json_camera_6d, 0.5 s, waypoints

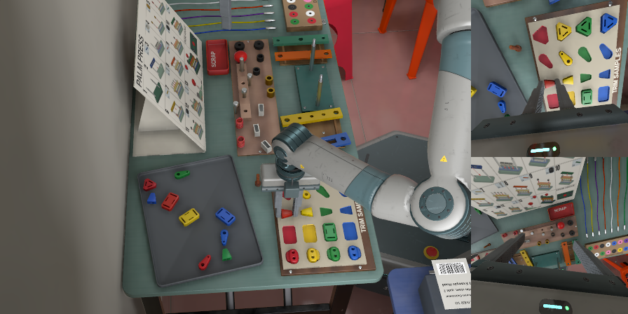R 0 -386 1608, 2 60 80, 32 -76 56, 128. L 123 129 1504, 1 60 80, 100 -4 1, 30. Camera 2029, -2 -60 -80
{"right": {"position": [0.000, -0.386, 1.608], "rotation": [-0.946, -0.247, 0.208, 0.323, -0.760, 0.564], "gripper": 0.128}, "left": {"position": [0.123, 0.129, 1.504], "rotation": [-0.041, -0.798, 0.601, 0.999, -0.041, 0.014], "gripper": 0.030}}

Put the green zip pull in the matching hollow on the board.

{"right": {"position": [0.001, -0.386, 1.608], "rotation": [-0.946, -0.248, 0.208, 0.323, -0.759, 0.565], "gripper": 0.128}, "left": {"position": [0.120, 0.111, 1.483], "rotation": [-0.041, -0.799, 0.600, 0.999, -0.042, 0.013], "gripper": 0.030}}
